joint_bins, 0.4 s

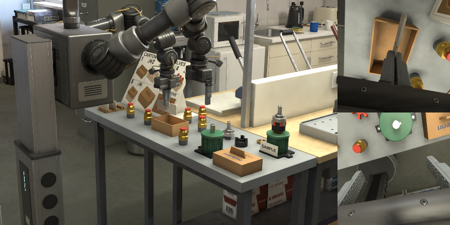R joints -39 140 38 129 -56 20 168, 420 -320 231, 0 0 -100, 0 -100 0, 110. L joints 104 -1 -109 93 -70 13 101, 487 1 125, -1 1 -100, 99 11 0, 2. Torso joints 776. Base. Camera -751 -1868 754, 53 80 -29, 83 -55 1

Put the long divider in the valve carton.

128 128 128 128 128 128 128 255 122 116 126 114 129 127 127 0 128 128 128 128
